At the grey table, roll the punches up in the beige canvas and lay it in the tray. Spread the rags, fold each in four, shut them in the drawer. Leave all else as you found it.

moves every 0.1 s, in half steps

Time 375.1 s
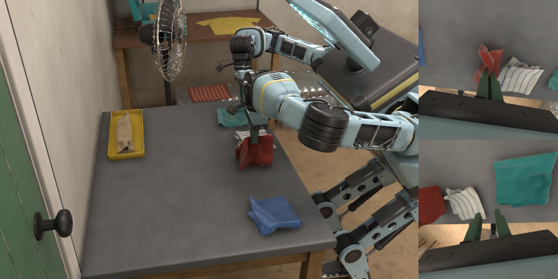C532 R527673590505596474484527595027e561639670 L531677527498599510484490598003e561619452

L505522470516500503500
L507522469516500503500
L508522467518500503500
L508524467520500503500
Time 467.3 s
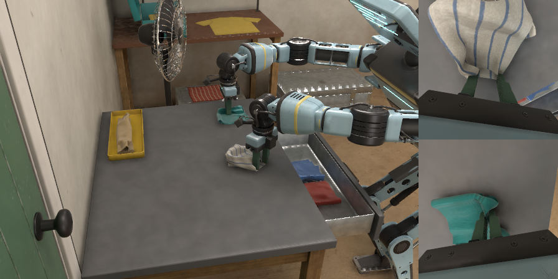C532 R513697618500600498484502599007e585643646 L538699527500600501570499572038e600636482

L508510491
L505510493
L503510494498502498500
hold
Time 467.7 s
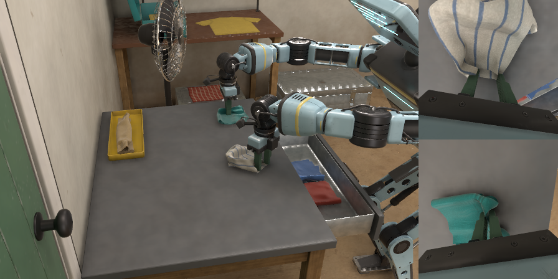C532 R513697618500600498484502599007e585643646 L539699526501600501570498571038e600636480

hold
L500500500
L500500498
L503500494
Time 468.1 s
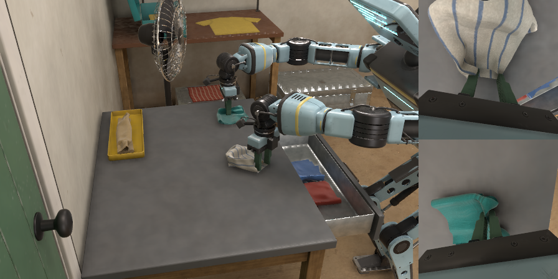C532 R513697618500600498484502599007e585643646 L539699525501600501570498571038e600636480

L505502493
L503504496
L502506498
L500506500
